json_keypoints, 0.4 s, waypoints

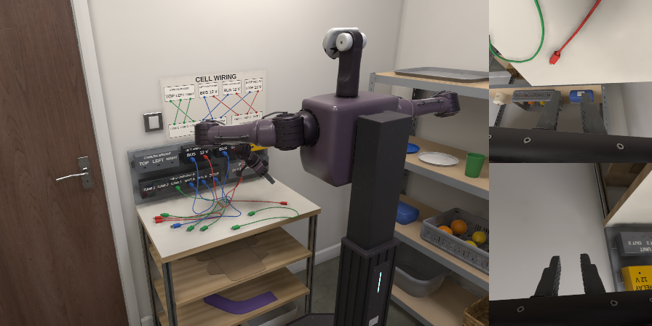R 486 -365 212, 75 15 -65, -19 98 0, 26. L 471 16 121, -17 -62 -76, 96 -26 0, 26. Base. Camera -778 851 792, 81 -45 -36, -49 -87 -2
{"right": {"points": [396.0, -383.3, 289.5, 490.3, -387.7, 211.9, 481.5, -343.0, 212.0]}, "left": {"points": [491.2, 90.7, 213.2, 492.9, 10.0, 121.5, 448.8, 22.0, 121.4]}, "base": [0.0, 0.0, 0.000]}

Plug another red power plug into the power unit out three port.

{"right": {"points": [396.0, -383.2, 289.7, 490.3, -387.7, 212.2, 481.5, -343.0, 212.3]}, "left": {"points": [493.2, 55.4, 159.8, 457.2, -20.3, 70.9, 422.9, 10.0, 70.8]}, "base": [-0.1, 0.0, 0.000]}
